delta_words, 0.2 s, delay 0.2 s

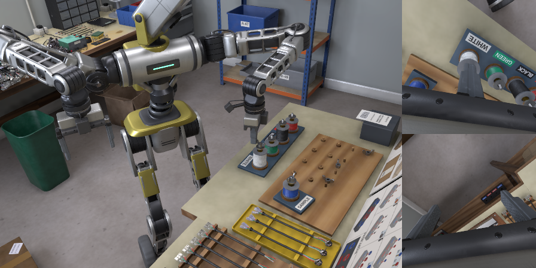R -348 577 805, 0 100 0, 92 0 39, 110. L 134 743 1033, 0 100 -1, 32 1 95, 0. Base. Camera 868, -4 56 83, 100 7 0

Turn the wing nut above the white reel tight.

R away 1 L right 38 down 1 away 12 ccw 7 B500500500
